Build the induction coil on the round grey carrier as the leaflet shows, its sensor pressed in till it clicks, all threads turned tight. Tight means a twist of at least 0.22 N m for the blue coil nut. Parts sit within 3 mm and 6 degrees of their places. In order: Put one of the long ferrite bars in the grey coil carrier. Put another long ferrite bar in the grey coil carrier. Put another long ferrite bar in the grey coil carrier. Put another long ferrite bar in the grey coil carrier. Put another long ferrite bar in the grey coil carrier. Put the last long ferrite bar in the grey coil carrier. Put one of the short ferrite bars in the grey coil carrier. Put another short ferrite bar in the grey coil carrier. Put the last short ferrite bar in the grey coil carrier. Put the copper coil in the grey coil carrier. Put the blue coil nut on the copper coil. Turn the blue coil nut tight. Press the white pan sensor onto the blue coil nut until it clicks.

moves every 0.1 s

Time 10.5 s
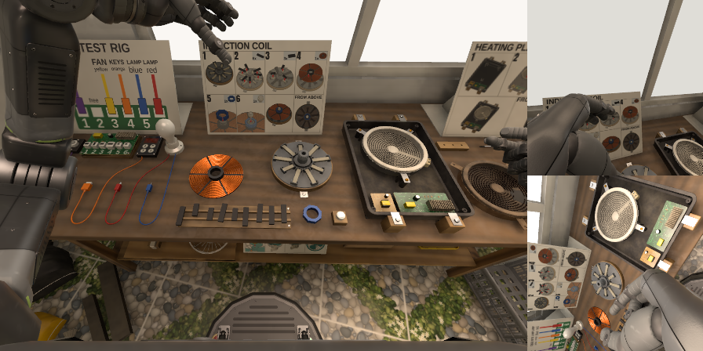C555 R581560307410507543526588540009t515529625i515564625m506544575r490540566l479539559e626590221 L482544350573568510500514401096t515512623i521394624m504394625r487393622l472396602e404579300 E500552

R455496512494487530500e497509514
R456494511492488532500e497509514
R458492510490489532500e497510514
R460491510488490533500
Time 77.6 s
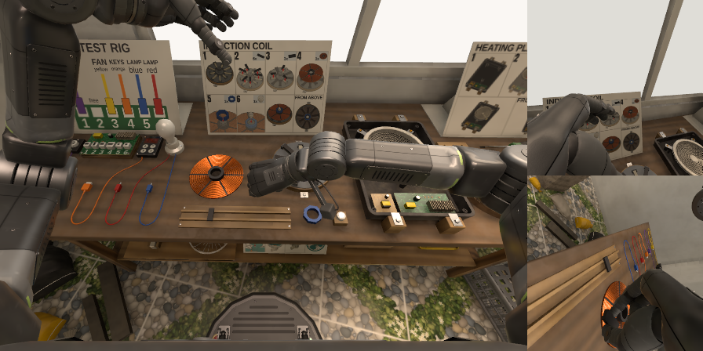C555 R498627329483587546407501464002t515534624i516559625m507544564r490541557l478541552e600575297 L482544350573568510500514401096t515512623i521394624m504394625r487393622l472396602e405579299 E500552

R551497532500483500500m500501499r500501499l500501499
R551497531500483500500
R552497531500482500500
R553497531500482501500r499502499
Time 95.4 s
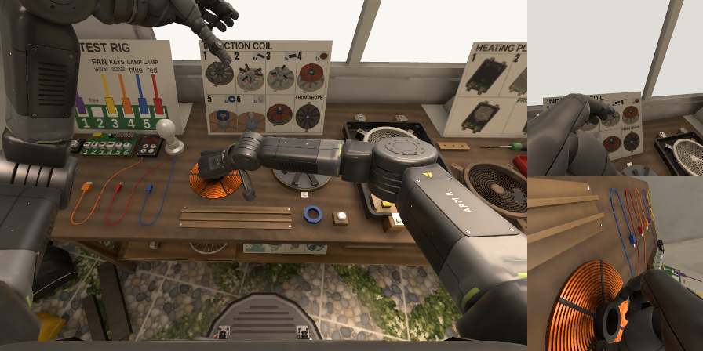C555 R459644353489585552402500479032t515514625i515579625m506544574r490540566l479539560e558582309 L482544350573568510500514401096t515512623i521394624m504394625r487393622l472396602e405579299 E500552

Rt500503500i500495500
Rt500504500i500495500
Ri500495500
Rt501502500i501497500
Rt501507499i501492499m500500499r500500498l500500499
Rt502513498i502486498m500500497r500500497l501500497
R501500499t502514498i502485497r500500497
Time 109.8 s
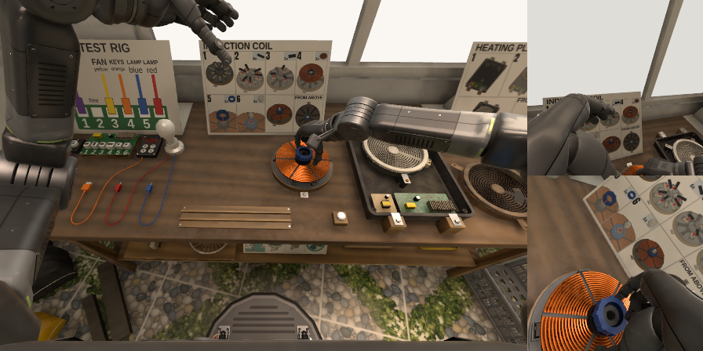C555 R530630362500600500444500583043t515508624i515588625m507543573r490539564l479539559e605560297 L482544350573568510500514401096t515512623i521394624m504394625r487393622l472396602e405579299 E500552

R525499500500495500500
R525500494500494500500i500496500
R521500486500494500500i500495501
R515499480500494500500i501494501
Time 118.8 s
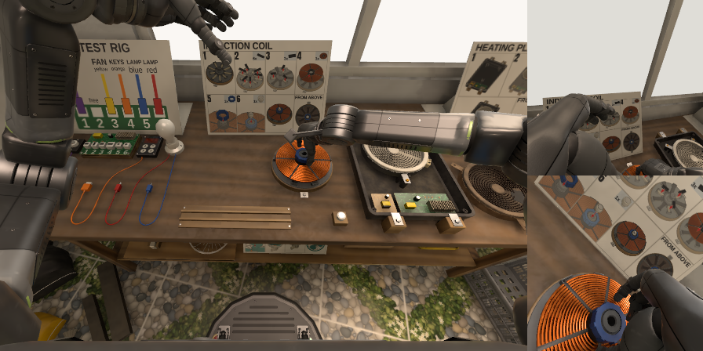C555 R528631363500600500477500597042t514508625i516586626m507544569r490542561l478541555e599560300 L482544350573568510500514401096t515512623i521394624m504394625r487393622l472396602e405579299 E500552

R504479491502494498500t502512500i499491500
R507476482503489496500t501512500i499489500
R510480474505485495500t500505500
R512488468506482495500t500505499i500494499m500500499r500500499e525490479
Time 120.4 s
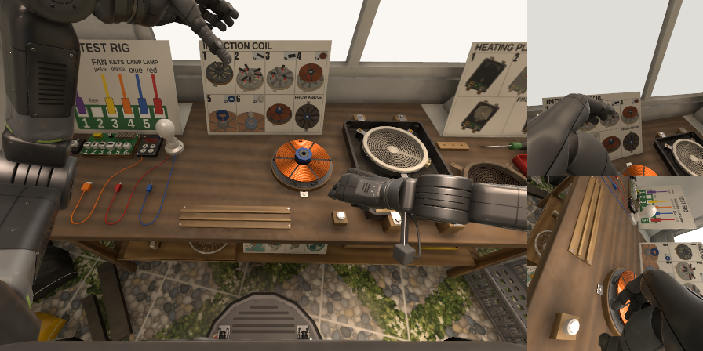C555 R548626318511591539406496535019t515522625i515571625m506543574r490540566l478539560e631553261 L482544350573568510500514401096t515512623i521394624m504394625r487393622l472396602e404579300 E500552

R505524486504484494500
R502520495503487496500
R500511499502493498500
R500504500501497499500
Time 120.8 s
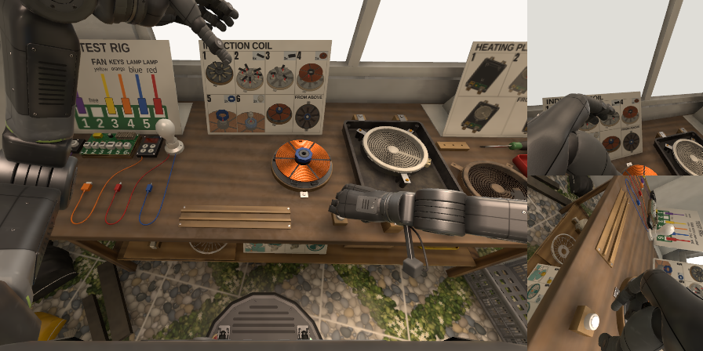C555 R549633315509589544402500520019t515522625i515571625m506543574r490540566l478539560e631555260 L482544350573568510500514401096t515512623i521394624m504394625r487393622l472396602e404579300 E500552

hold
hold
R499499499
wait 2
R500508501500499500500
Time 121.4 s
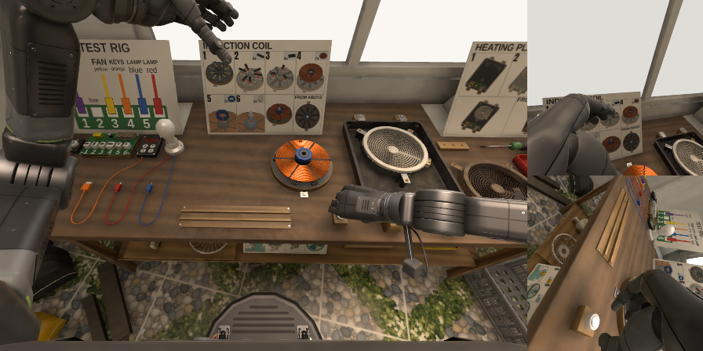C555 R549633315509589545402500520019t515522625i515571625m506543574r490540566l478539560e631555260 L482544350573568510500514401096t515512623i521394624m504394625r487393622l472396602e404579300 E500552

R501516501t500504500i500497500
R501518501500499500500t500507500i500495500
R500514500i500495500
R499508499t500506500i500495500
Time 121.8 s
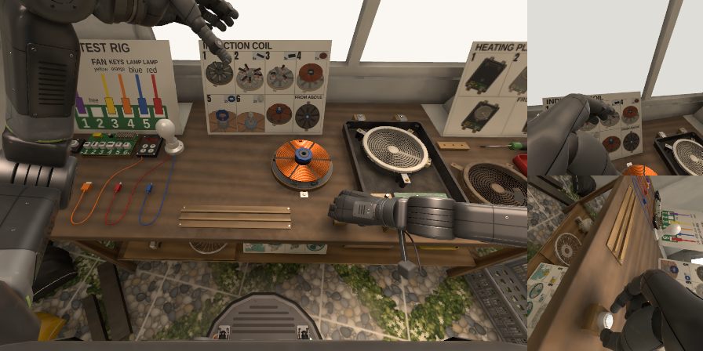C555 R550640316509589544402500519011t515529625i515566625m506543574r490540566l478539560e630558262 L482544350573568510500514401096t515512623i521394624m504394625r487393622l472396602e404579300 E500552

R499503499t500505500i500495500
Rt500503500i500495500
Rt501507498i501494498r500500499l501500499
Rt502518494i503483494m500500497r500500497l501500497
R500500500t504529488i505473488
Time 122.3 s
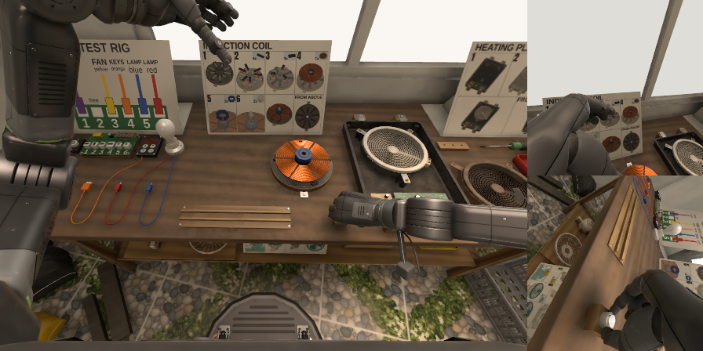C555 R550641316509589545402500519007t515531625i516563625m506544574r490540565l479539559e630558262 L482544350573568510500514401096t515512623i521394624m504394625r487393622l472396602e405579300 E500552

Rt504531487i505471487m500500497r500500497l501500497
Rt504531487i506471487m500500497r500500497l501500497
Rm500500497r500500497
Rm500500497r500500497l500500498
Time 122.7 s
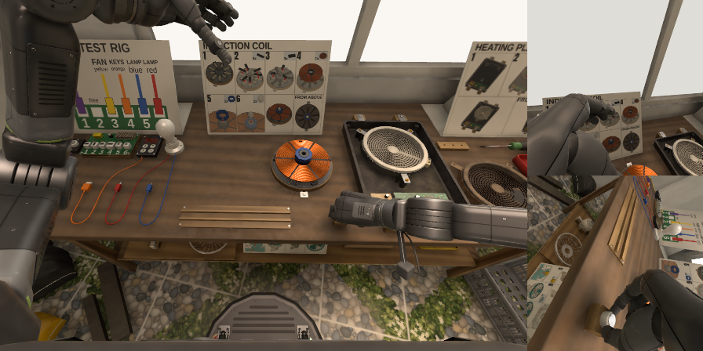C555 R550641316509589545402500519006t515532624i515563625m506544569r490540561l479539555e630558262 L482544350573568510500514401096t515512623i521394624m504394625r487393622l472396602e404579300 E500552

Rm500500497r500500497l500500498
R499498499
R499495499m500500497r500501498l500501498
R499490500
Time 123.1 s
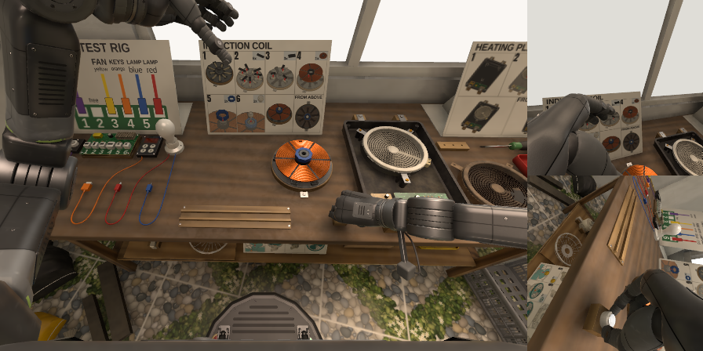C555 R550640316509589544402500519006t515532624i515563625m506544565r490540558l479540552e630558262 L482544350573568510500514401096t515512623i521394624m504394625r487393622l472396602e404579300 E500552

R499484500m500500497r500501498
R499479499
R499477499m500501498r499501499l500501499e504496489
R498473502
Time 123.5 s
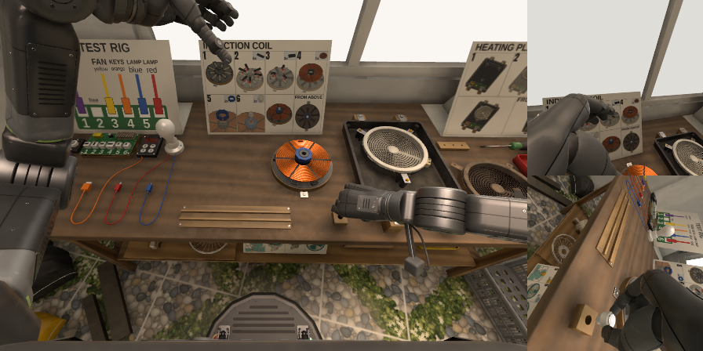C555 R550632316509589545402500519006t515532624i515563625m507545563r490541556l478541551e632555259 L482544350573568510500514401096t515512623i521394624m504394625r487393622l472396602e405578300 E500552

R496466507
R491464519t503530487i506470487r500502499
R485473531
R481485540
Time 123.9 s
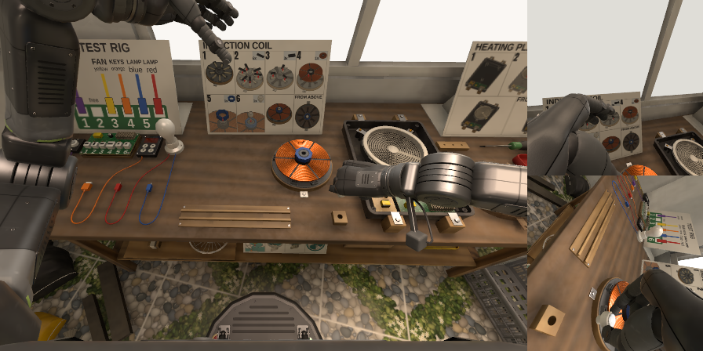C555 R546620325509589545402500519006t515533624i515563625m507545562r490543556l478541551e630551263 L482543350573568510500514401096t515512623i521394624m504394625r487393622l472396602e404578300 E500552

R479493544
R479497545
R479498545
R479499544e473490538
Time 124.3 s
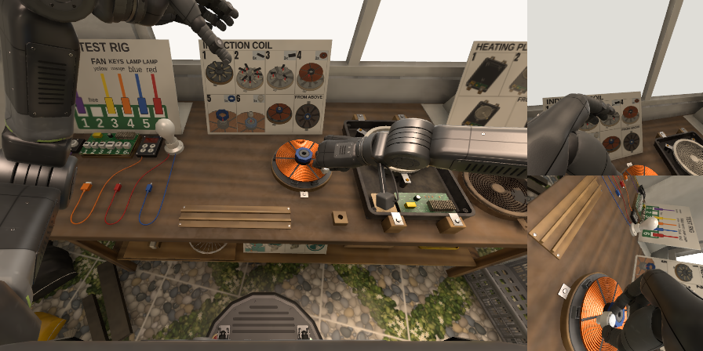C555 R537620342509589544402500519006t514533624i515563625m507545562r490543556l478541551e621548279 L482544350573568510500514401096t515512623i521394624m504394625r487393622l472396602e405578300 E500552

R478499544e471491536
R480500543
R481501540
R486504531
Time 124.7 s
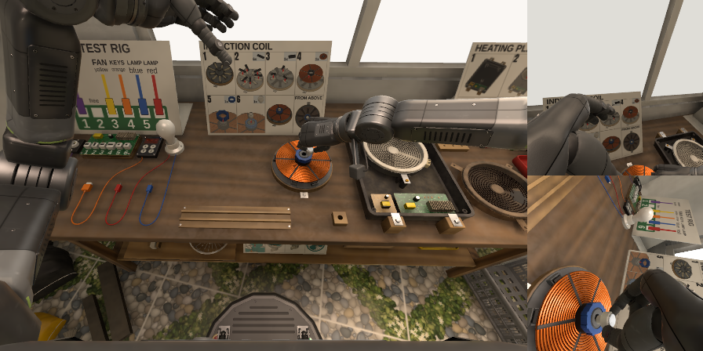C555 R529621359509589544402500519006t514533624i515563625m507545562r490543556l478541551e609546293 L482544350573568510500514401096t515512623i521394624m504394625r487393622l472396602e405579299 E500552

R490507519
R496507509
hold
hold
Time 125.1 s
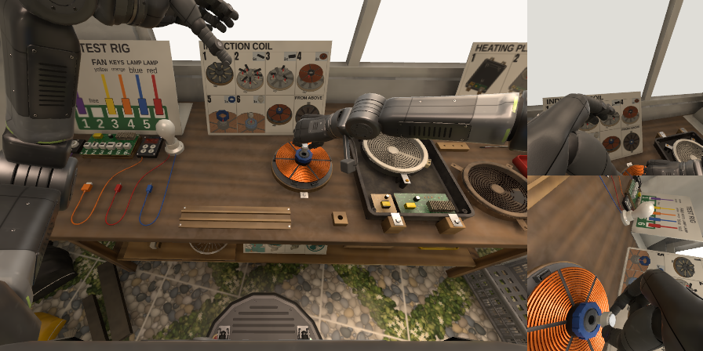C555 R528623363509589544402500519006t514533624i515563625m507545562r490543556l478541551e605548297 L482544350573568510500514401096t515512623i521394624m504394625r487393622l472396602e405579299 E500552

hold
hold
R500503499
R500507498
R500509498
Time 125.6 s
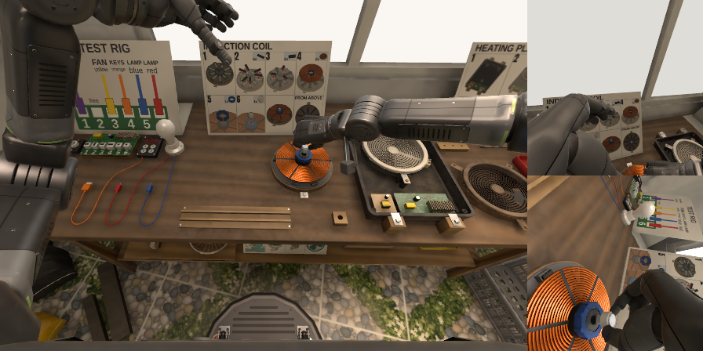C555 R528625363509589544402500519006t514533624i515563625m507545562r490543556l478541551e605549297 L482544350573568510500514401096t515512623i521394624m504394625r487393622l472396602e405579299 E500552

R500508499
R500508499
R500509499
R500509499
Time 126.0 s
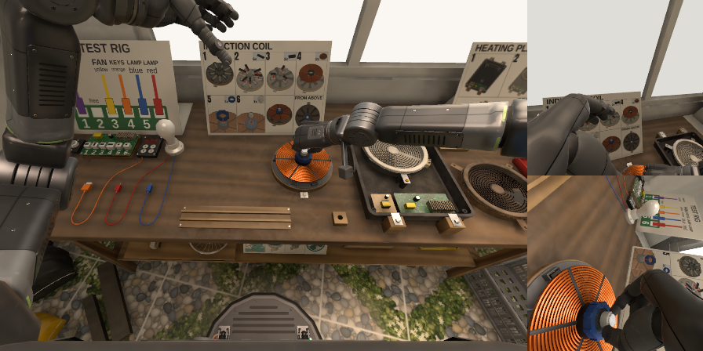C555 R528628363509589544402500519006t514533624i515563625m507545562r490543556l478541551e604551297 L482544350573568510500514401096t515512623i521394624m504394625r487393622l472396602e405579299 E500552

R500509499
R500512499
R500514499
hold
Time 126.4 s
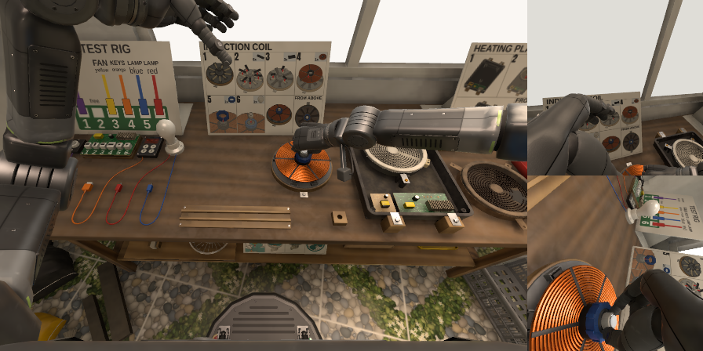C555 R527629364508589546402499519007t513531624i515562625m507545562r490543556l478541551e604553298 L482544350573568510500514401096t515512623i521394624m504394625r487393622l472396602e405579300 E500552

hold
R501507500
R501503500e499495501
R501499500e499493501
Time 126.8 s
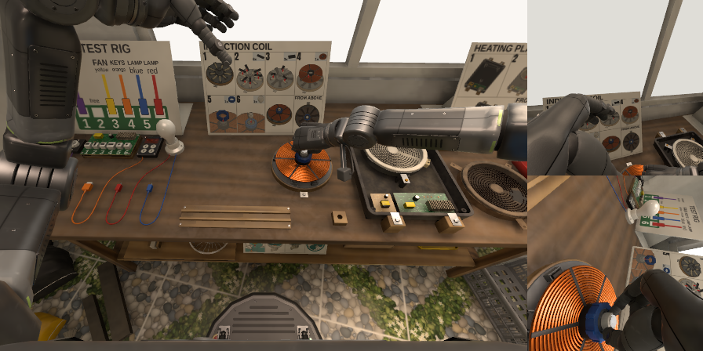C555 R528629363508589545402499519007t513531624i515562625m507545562r490543556l478541551e604552298 L482544350573568510500514401096t515512623i521394624m504394625r487393622l472396602e405579300 E500552

R501496500e500493500
R500496500
hold
R500497499
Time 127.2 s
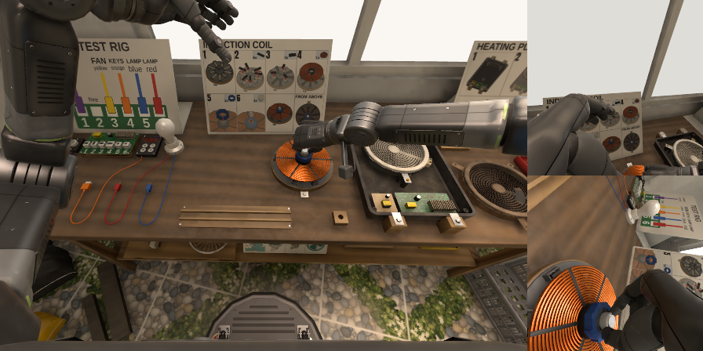C555 R528628362509589544402500519007t514531624i515562625m507545562r490543556l478541551e604550297 L482543350573568510500514401096t515512623i521394624m504394625r487393622l472396602e405578299 E500552

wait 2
R500499499t502517495i503485495
R500500499t500499500i500499500
Ri500501500
Rt500499500i500501500
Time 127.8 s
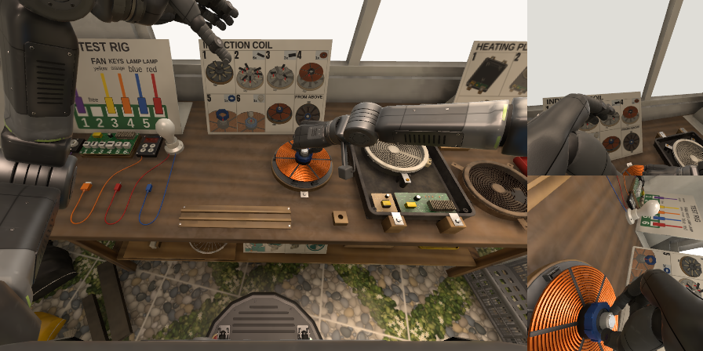C555 R528628363509589545402500519010t514529625i516564626m507545562r490543556l478541551e604550297 L482543349573568510500514401096t515512623i521394624m504394625r487393622l472396602e405578300 E500552

Rt500499500i500502500
Rt500498500i500502500
Rt500491499i499509499m500499504r500498504l500500502
R500499499t501487500i500513500m500499506r500499504l500499503
R500493499i500510500m500500507r500498507l501498506
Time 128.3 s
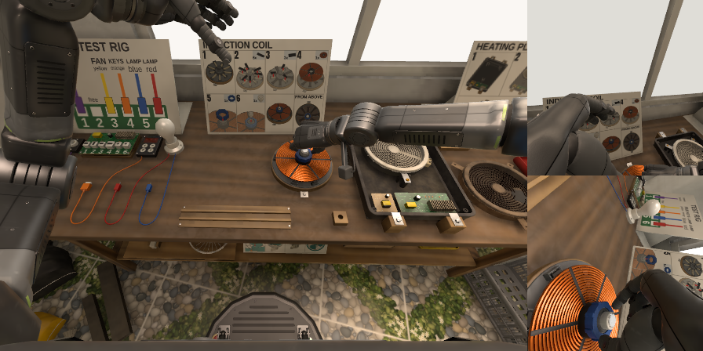C555 R528628363509589544402500519026t514519624i515575625m507544567r490542559l478541554e604550297 L482543349573568510500514401096t515512623i521394624m504394625r487393622l472396602e405578299 E500552

R500486499m500500506
R500475498m500500505r500500503l500500503
R502467495m500500504r500500502l500500502
R506462488r500500502l500500502
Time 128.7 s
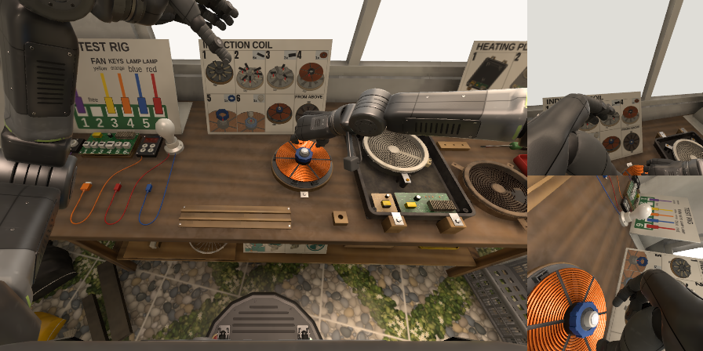C555 R529618362509589545402500519030t515515625i515577625m507544574r490541564l478539558e606545295 L482543349573568510500514401096t515512623i521394624m504394625r487393622l472396602e405578299 E500552

R511464479e518481480
R516471470t500501500r500500501e522484475
R520480464
R522487460
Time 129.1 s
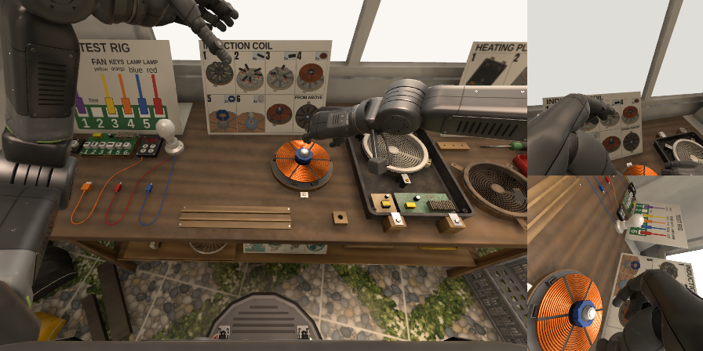C555 R535608350509589545402500519030t515516625i515577625m507544574r490541566l478539559e615540286 L482544350573568510500514401096t515512623i521394624m504394625r487393622l472396602e405579299 E500552

R523490460
R523490460
R522491461
R518492467
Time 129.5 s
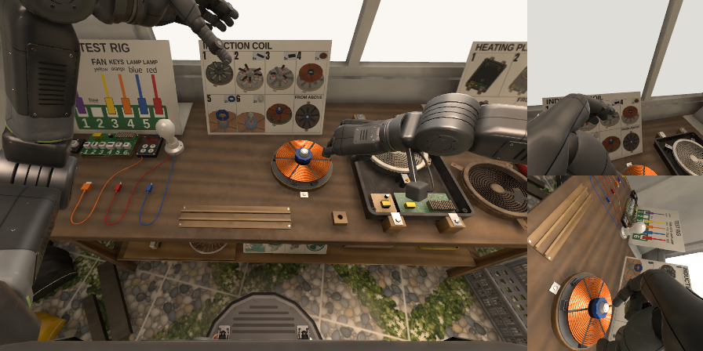C555 R544605335508589545402500519030t515516625i515577625m507544574r490541566l478539559e626542271 L482544350573568510500514401096t515512623i521394624m504394625r487393622l472396602e404579300 E500552

R513494474
R507496486
R502498494
hold
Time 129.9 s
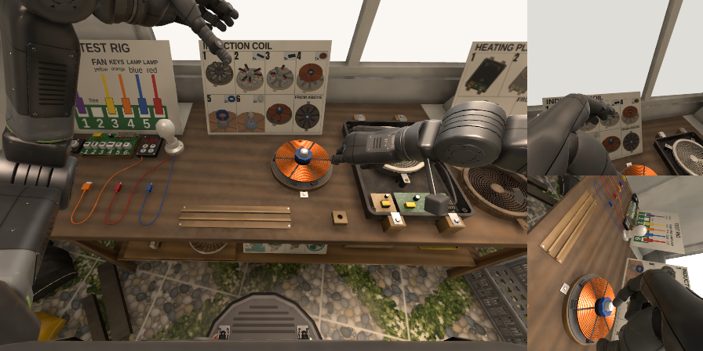C555 R547603330508589545402500519030t515516625i515577625m507544574r490541566l478539559e630544263 L482544350573568510500514401096t515512623i521394624m504394625r487393622l472396602e404579300 E500552

hold
hold
hold
hold
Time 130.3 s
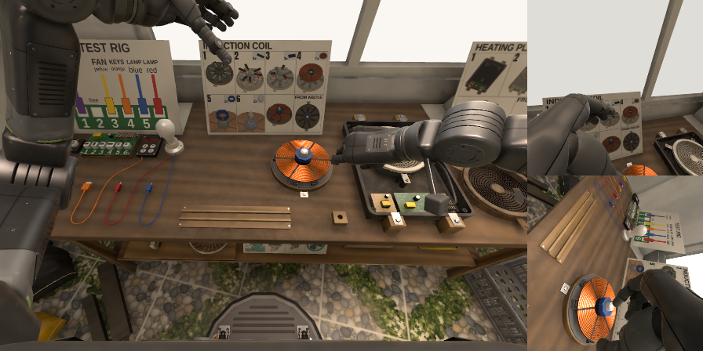C555 R547604330509589545402500519030t515516625i515577625m507544574r490541566l478539559e630544263 L482544350573568510500514401096t515512623i521394624m504394625r487393622l472396602e404579300 E500552

hold
hold
hold
hold
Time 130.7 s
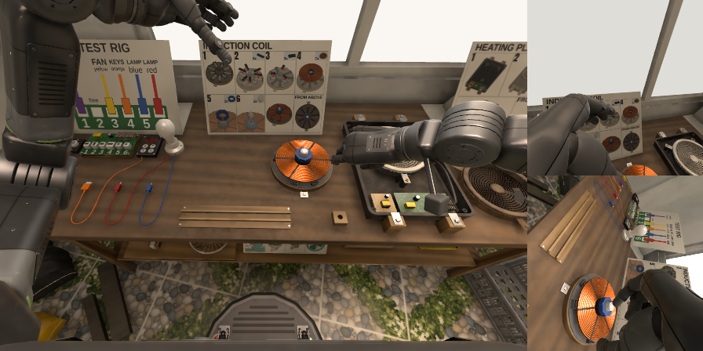C555 R547604330509589544402500519030t515516625i515577625m507544574r490541566l478539559e630544263 L482544350573568510500514401096t515512623i521394624m504394625r487393622l472396602e404579300 E500552

done
